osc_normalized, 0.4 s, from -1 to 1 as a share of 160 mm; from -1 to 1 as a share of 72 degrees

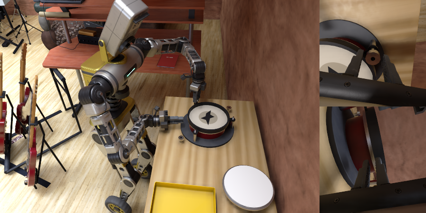R 342 92 67, 90 44 0, 0 0 100, 13. L 376 247 116, 0 0 -100, 8 100 0, 40. Base. Camera 691 -867 1060, -34 67 -66, 91 42 -3

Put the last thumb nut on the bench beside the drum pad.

[0.000, 0.000, 0.000, 0.000, 0.000, 0.000, 0.76, 0.000, -0.002, -0.001, 0.000, -0.001, -0.426, 0.58, 0.000, 0.000, 0.000]
